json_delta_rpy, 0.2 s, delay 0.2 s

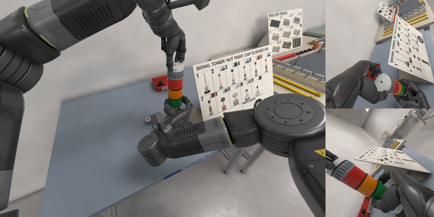R 582 79 137, 94 35 -2, 35 -94 -2, 48, tips 15 15 124, 24 79 125, 6 79 125, -10 43 56, -22 41 51. L 590 85 283, 0 0 -100, -97 25 0, 46, tips 15 -16 124, 24 -77 125, 6 -76 126, -10 -41 57, -22 -41 52. Base. Head 13 31. Camera 182 22 464, 71 20 -67, 23 -97 -5

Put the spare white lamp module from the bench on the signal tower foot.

{"right": {"position": {"x": -0.3, "y": -0.3, "z": -2.3}, "grip": 0.35}, "left": {"grip": 0.32}}
